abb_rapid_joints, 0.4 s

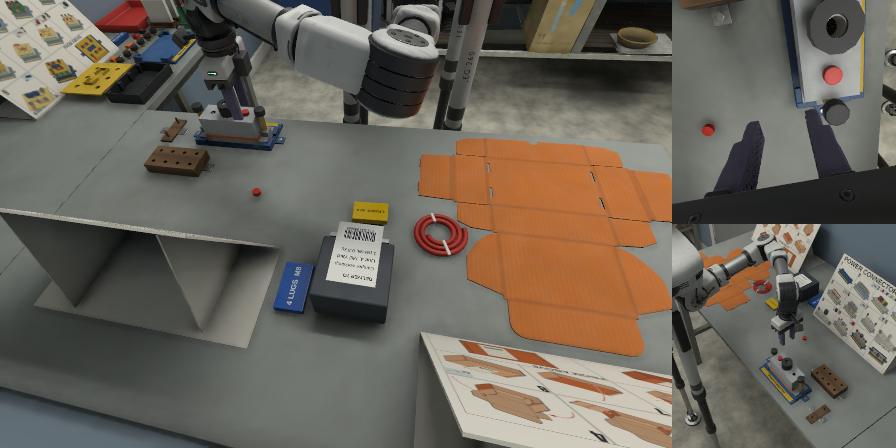R joints -3 100 75 121 73 97 147, 441 -341 130, 0 -1 -100, -100 -4 0, 38. Torso joints 563. Base. Camera 996 -6 524, -57 -16 -81, -18 98 -7
MoveAbsJ [-2.8,100.4,74.8,121.0,73.3,97.1,146.9], vmax, fine, tool0;
g_MoveTo 37.6;
Set_torso [563.1];
Set_base [0.0,0.0,0.0];

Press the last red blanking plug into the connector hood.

MoveAbsJ [-14.3,98.1,75.5,116.9,76.2,99.1,154.7], vmax, fine, tool0;
Set_base [-0.1,0.0,0.0];
